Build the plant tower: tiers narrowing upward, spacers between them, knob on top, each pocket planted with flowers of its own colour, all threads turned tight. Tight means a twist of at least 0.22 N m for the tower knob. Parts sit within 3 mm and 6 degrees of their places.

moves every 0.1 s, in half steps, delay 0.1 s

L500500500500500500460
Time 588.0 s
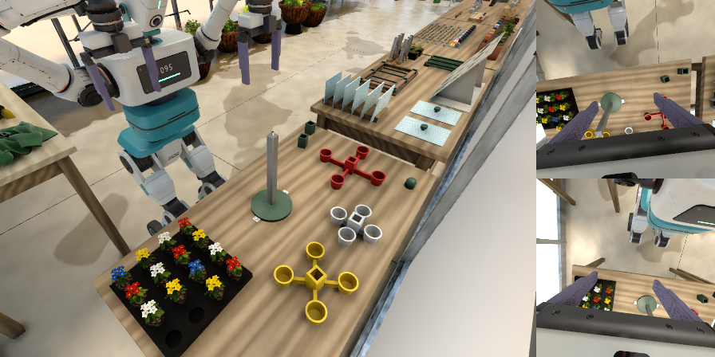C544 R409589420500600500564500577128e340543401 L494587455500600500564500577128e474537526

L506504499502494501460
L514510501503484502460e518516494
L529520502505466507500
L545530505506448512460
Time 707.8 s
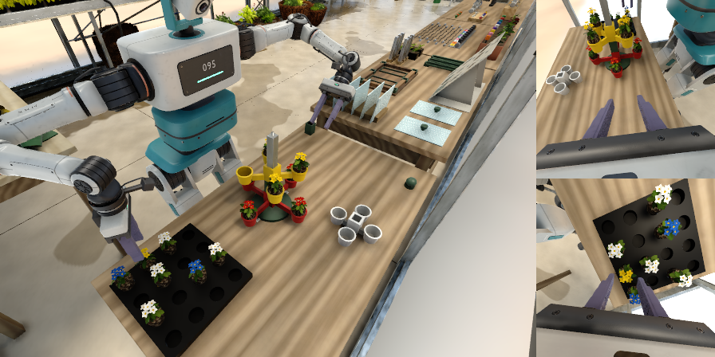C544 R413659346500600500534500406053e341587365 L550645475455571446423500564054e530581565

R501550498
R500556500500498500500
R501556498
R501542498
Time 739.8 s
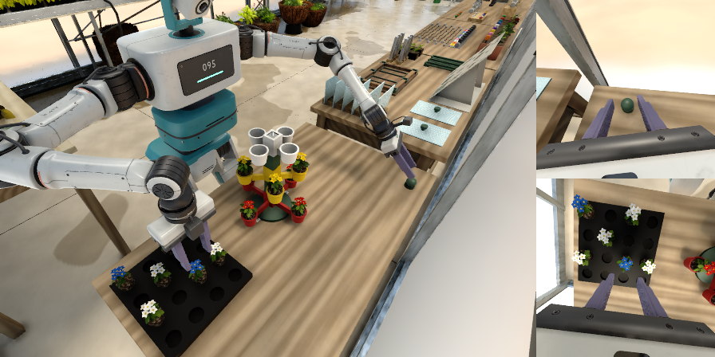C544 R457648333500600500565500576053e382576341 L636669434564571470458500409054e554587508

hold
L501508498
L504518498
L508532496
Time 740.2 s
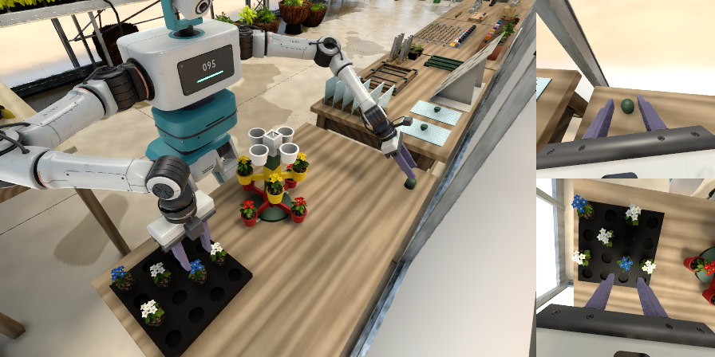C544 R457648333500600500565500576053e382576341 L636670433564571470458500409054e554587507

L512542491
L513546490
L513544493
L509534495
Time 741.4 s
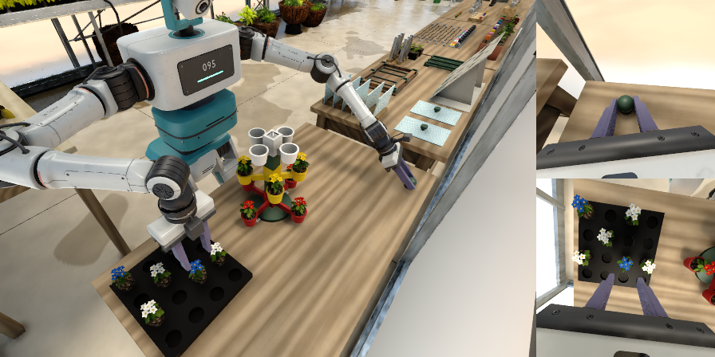C544 R457648333500600500565500576053e382576341 L640684431564571470458500409036e551598498

L500500500500500500490
L500500500500500500490
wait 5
L500488500
L496472499500502500500e509472512
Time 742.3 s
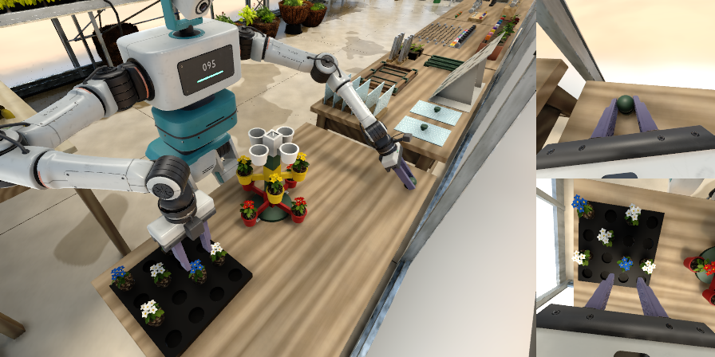C544 R457648333500600500565500576053e382576341 L640684431564571470458500409036e551598497

L481450498500506500500
L462438496500514500500
L437436493500524500500
L413438490502530501500
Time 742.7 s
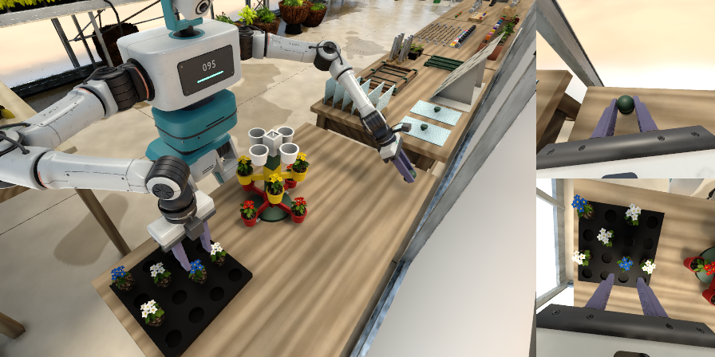C544 R457648333500600500565500576053e382576341 L634672430562570465451500413036e554589505

L403440490502534501500
Re500502500 L402444489500536500500e491456569
L399444489499536502500
L399444489500536503500
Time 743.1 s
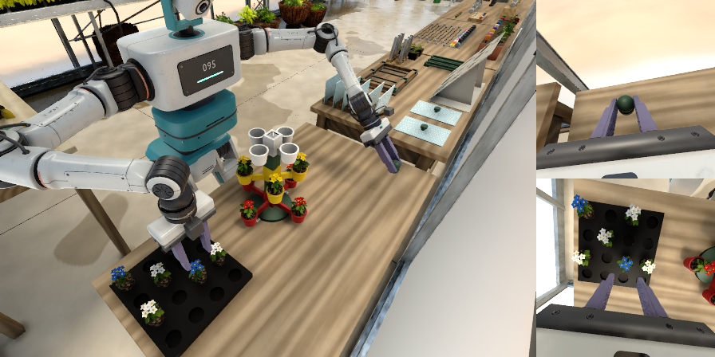C544 R457648333500600500565500576053e382576341 L613659428552570451431501428036e553579522

L399444489502536501500
L399444489500536500500e483486550
L399444489499536502500
L398444491500536503500
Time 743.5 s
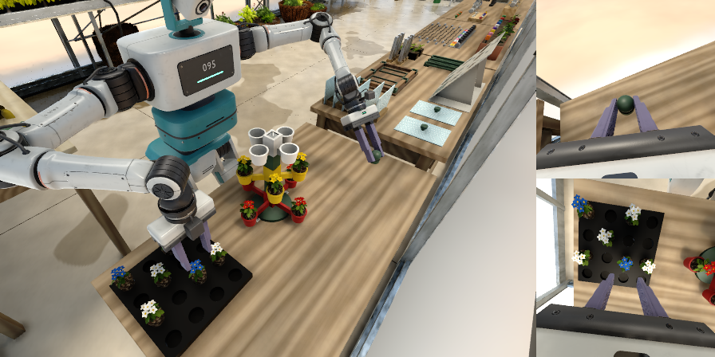C544 R457648333500600500565500576053e382576341 L590646426537570439414501449036e550573534

L398442491502538501500
L398442491500538500500
L398442491499536502500
L398442491499536502500
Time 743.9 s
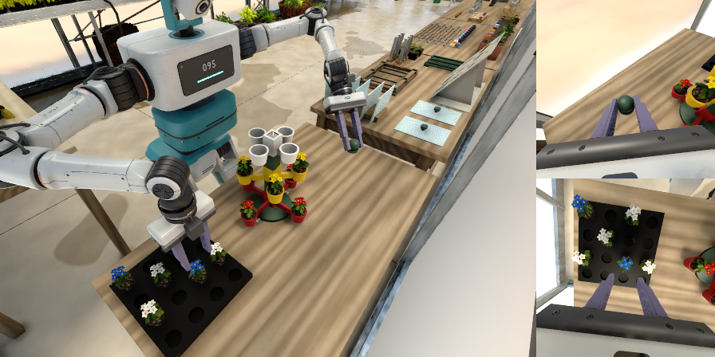C544 R457648333500600500565500576053e382576341 L568633424519571432403501474036e546570543

L398442493502536501500
L398442493502536501500e495480503
L398442493500536500500
L397442495500536500500
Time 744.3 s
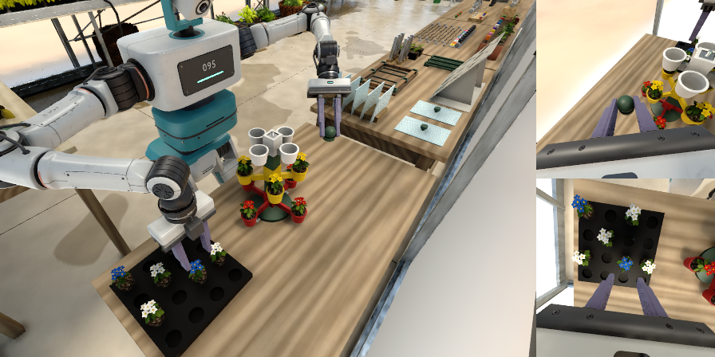C544 R457648333500600500565500576053e382576341 L545620423500571430400501500036e544568545

L397442495499536502500
L400442495499536502500
L403444494500536503500
L410448495502532501500e505466471
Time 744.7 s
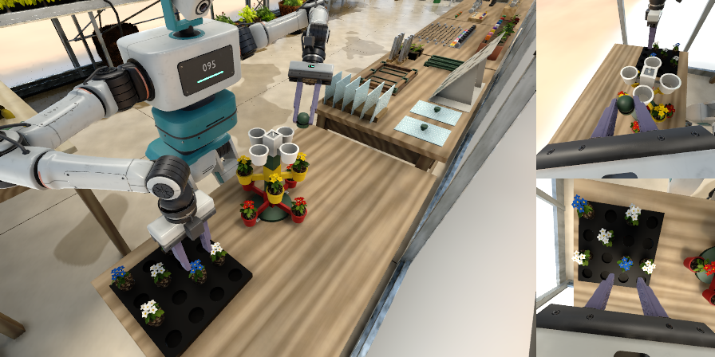C544 R457648333500600500565500576053e382576341 L523608422481571432404501527036e544564543

L433460498500524500500
L457476499499516502500
L480490499499508502500
hold
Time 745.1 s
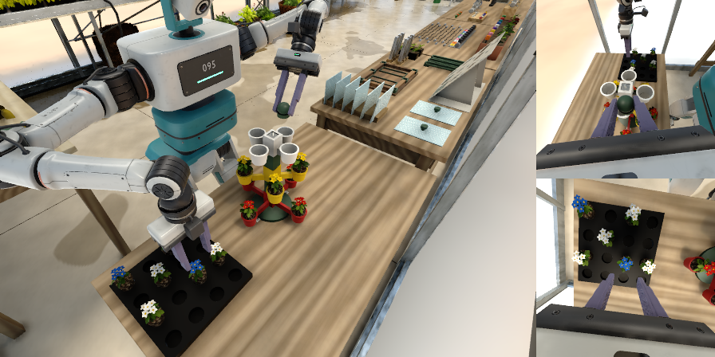C544 R457648333500600500565500576053e382576341 L510600422470571436409500542036e545558538

hold
hold
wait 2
L496500492
L491502483
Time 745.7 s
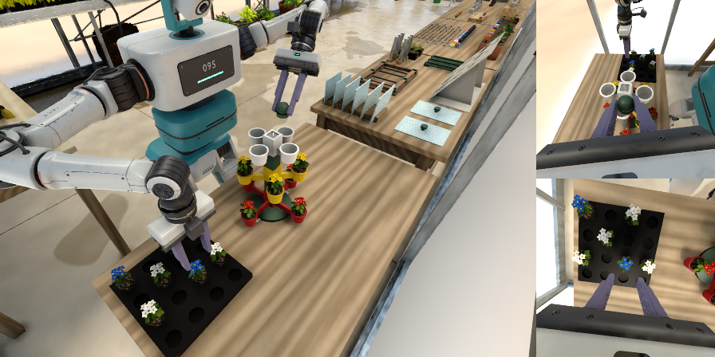C544 R457648333500600500565500576053e382576341 L509600421470571436410500543036e545558538

L486504466
L479504453
L475504447
L477504449
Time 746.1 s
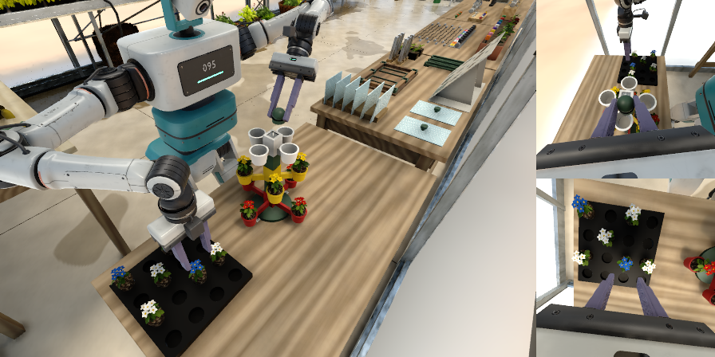C544 R457648333500600500565500576053e382576341 L506601413470571436410500543036e547555530

L481504462
L489502479
L495500491
Le497490498
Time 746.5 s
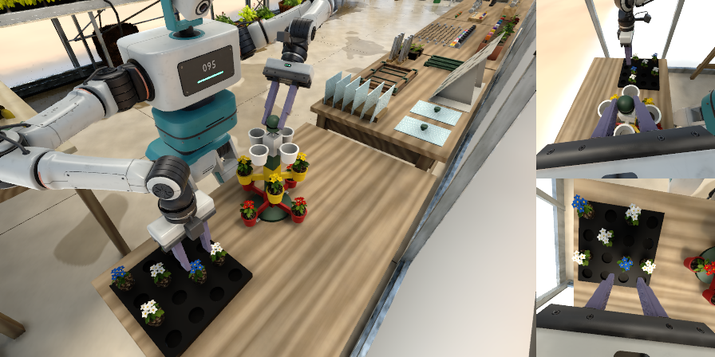C544 R457648333500600500565500576053e382576341 L502602406470571436410500543036e548551520

hold
hold
L500502500
L500506500501500498500
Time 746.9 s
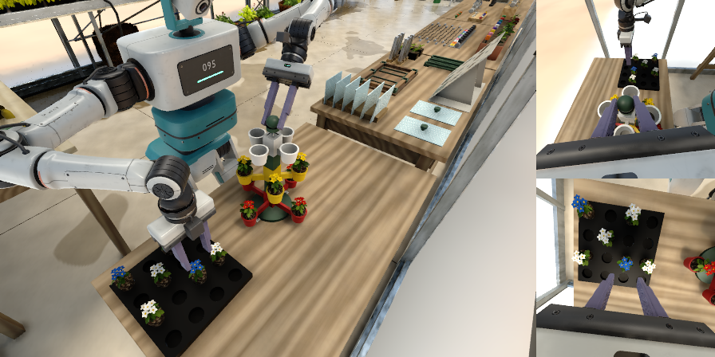C544 R457648333500600500565500576053e382576341 L502602406470571436410500543036e547550520

L500510500
L500512500
L500512500
L500512500
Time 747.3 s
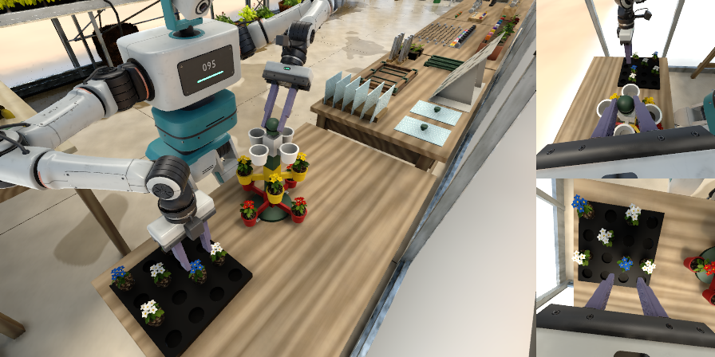C544 R457648333500600500565500576053e382576341 L502604406470571437410500543036e547550519

hold
hold
L500502500500500500510
hold
hold
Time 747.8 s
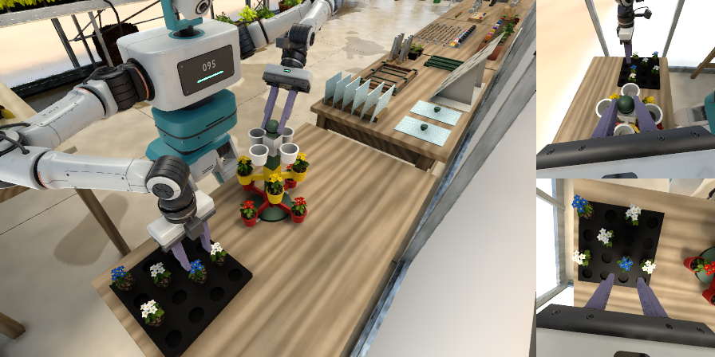C544 R457648333500600500565500576053e382576341 L502605405470571436410500543036e548551519

hold
L500500500
hold
L500500500503500500500
L502502501511500496500
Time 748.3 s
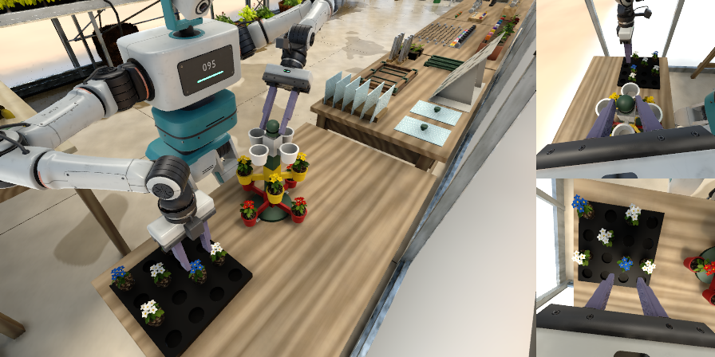C544 R457648333500600500565500576053e382576341 L502605406470571437410500543046e548551519

L502504501524500489500
L500506503542500479500
L502508504558500472500
L503508505565500470500
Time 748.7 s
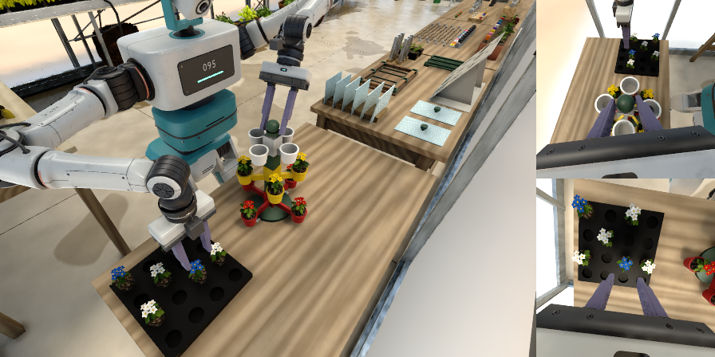C544 R457648333500600500565500576053e382576341 L502607406479588456410500543046e545543509

L502506507562500470500e425444366
L501502508550500476500
L501500506532492485500
L503502502515450494500
